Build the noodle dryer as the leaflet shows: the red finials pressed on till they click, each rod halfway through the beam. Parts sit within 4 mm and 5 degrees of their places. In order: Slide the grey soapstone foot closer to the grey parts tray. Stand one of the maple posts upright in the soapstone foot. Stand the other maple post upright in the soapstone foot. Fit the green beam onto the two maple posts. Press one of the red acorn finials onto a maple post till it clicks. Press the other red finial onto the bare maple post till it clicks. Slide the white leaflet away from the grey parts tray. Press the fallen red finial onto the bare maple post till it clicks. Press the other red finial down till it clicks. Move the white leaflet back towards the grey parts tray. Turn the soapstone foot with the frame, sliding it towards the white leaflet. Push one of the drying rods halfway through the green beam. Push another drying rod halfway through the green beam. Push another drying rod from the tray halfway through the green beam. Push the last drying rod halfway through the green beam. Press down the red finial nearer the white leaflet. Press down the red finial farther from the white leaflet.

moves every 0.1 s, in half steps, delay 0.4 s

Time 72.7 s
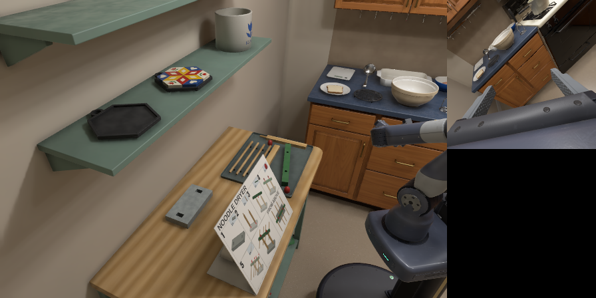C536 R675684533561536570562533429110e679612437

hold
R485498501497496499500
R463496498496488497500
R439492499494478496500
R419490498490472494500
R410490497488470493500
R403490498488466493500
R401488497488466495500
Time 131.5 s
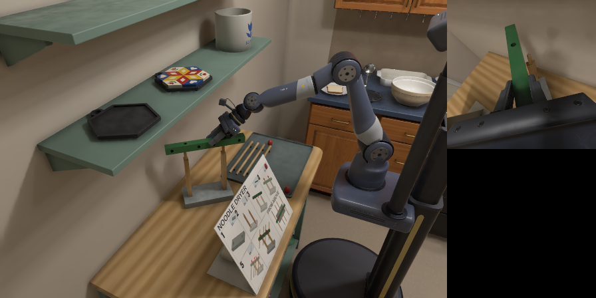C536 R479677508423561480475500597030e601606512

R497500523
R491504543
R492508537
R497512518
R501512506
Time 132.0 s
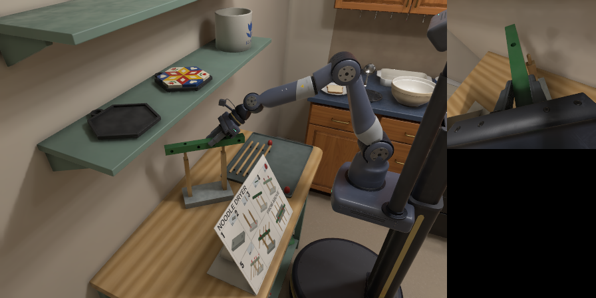C536 R479677508423561480475500597030e600606512

R502514503
R504514502
R503516501
R503522501
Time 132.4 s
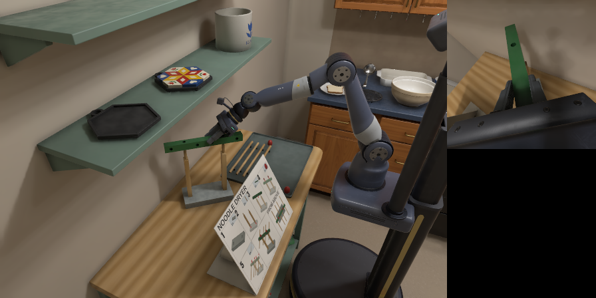C536 R477679514423561480475500597030e598607514

R503528501
R503532501
R503532501
R503524501
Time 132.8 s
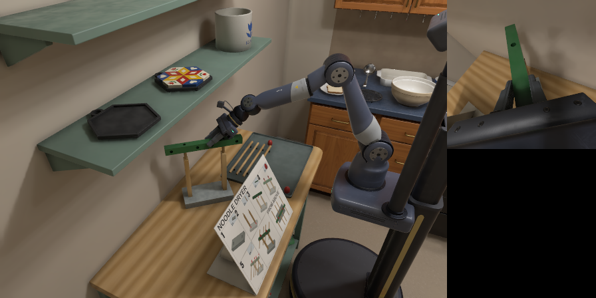C536 R477684515423561480475500597030e596609515

R504514500
R503506501
R503500501
hold
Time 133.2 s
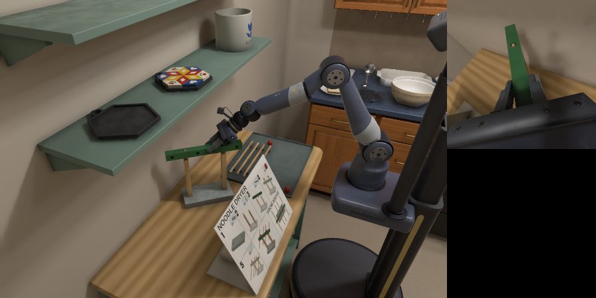C536 R477691515423561480475500597030e593611515

hold
R503500501500500500517
hold
hold
hold
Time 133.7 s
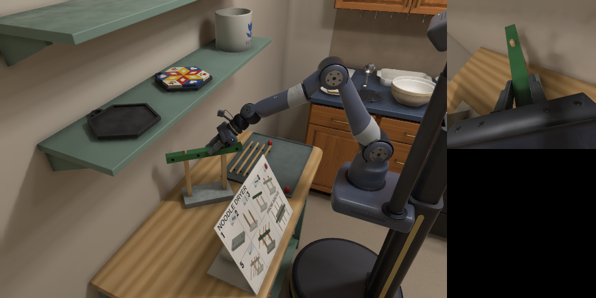C536 R477692515423561481475499597030e593611515

R503494501
R506482501
R509466504
R519454512498504501500
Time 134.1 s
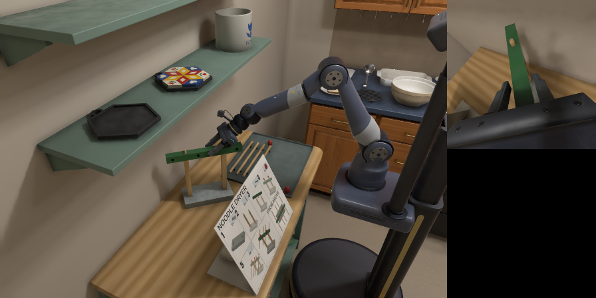C536 R477693515423561481475499597047e593611515

R528450523498508501500
R540464539500516500500
R546484556500524500495
R542514575499528498500
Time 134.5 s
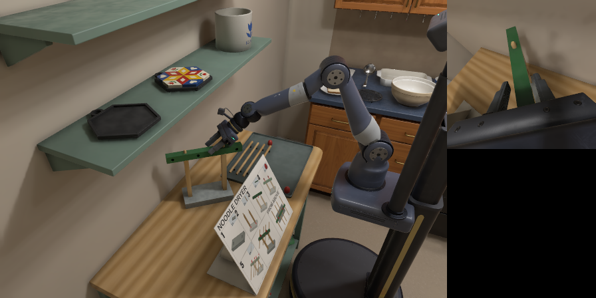C536 R478689515423561481475500597047e595610515

R534542587498532497500
R532554591497534495500
R537552587499532494500
R544552588500532496500
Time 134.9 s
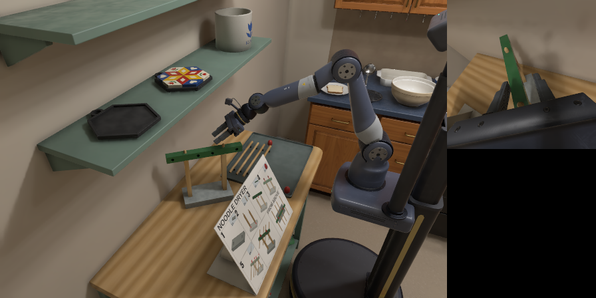C536 R485682523421561489487500599044e604604515

R548550586501532497500
R550548582501532497500
R553546578499532498500
R560546578501532497500
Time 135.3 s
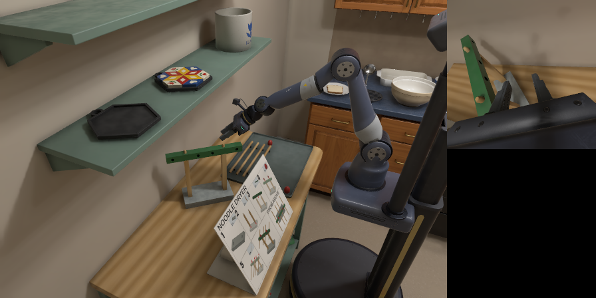C536 R493693544423564509513502599042e603605520

R562544574502530499500
R563540569502530499500
R570540568502530499500
R572538564502528499500
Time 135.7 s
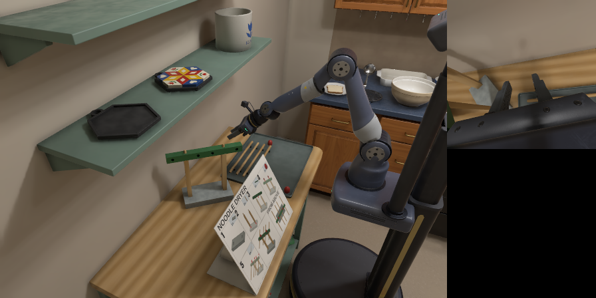C536 R502702560428565524534502594042e602606524

R571534558503526501500
R572532557503528501500
R575530553503528501500
R576528547503526501500
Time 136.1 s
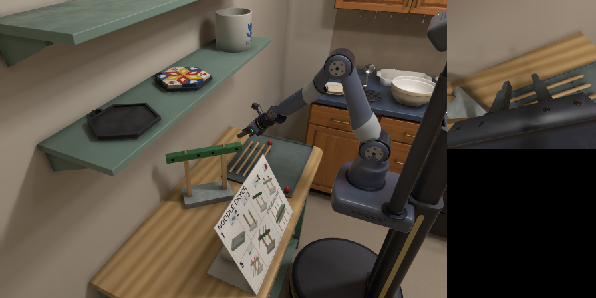C536 R516711576436565541554501584042e602608529

R576528547504526502500
R571536558506528501500
R566548570506530501500
R560550571506528501500
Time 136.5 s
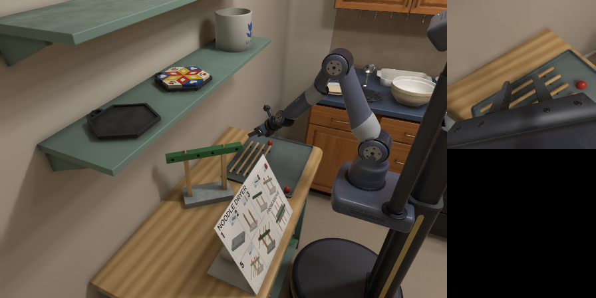C536 R533719589446564555572501570042e602610535

R559548569507526503500
R548538555505522504500
R540530541504518502500
R523514521503510501500
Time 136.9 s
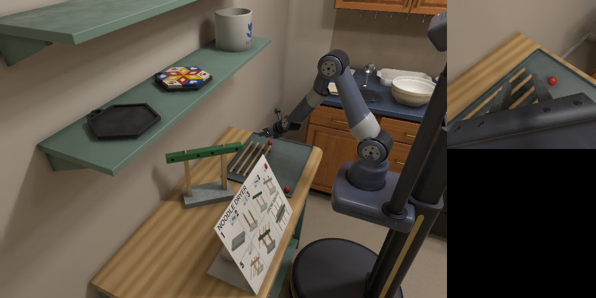C536 R546727601456561566583500556042e600614541

hold
R502498499
hold
hold
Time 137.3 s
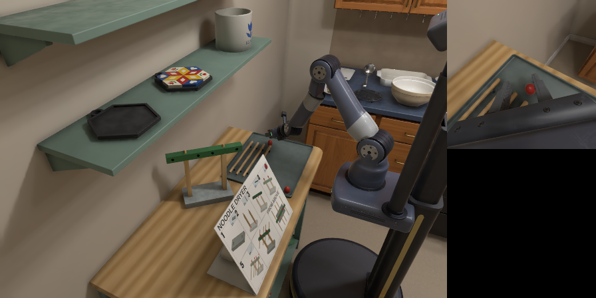C536 R558736614467558575592500540042e597622552

hold
hold
R500500500
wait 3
R499512503
R499528506
R498540508
R498544508
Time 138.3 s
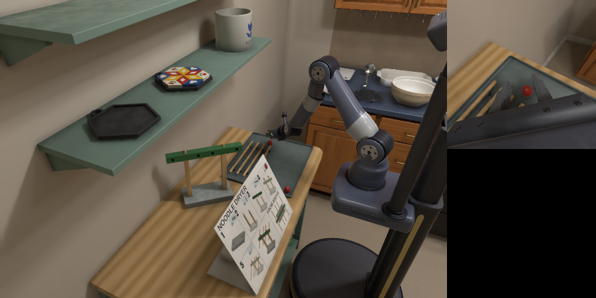C536 R558736614468558575592500540042e597622552

R497540507501500502500
R499536506
R499528503
R501520502
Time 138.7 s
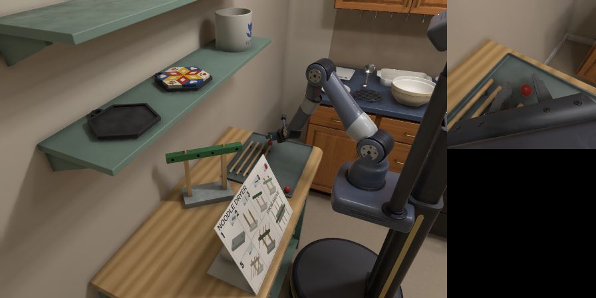C536 R557742615468558575592500540042e594627555

R502510499
R502502499
hold
R502498499500500500473
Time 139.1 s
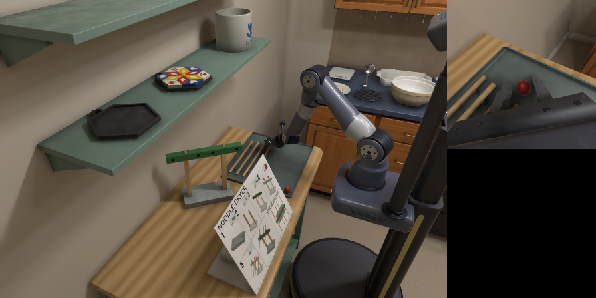C536 R556751617467557575592500540042e590635560

hold
hold
hold
hold
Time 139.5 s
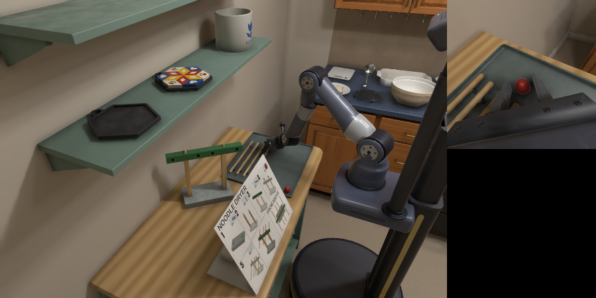C536 R556752617467557575592500540042e590636560

hold
R500496500
R500482500
R502464499
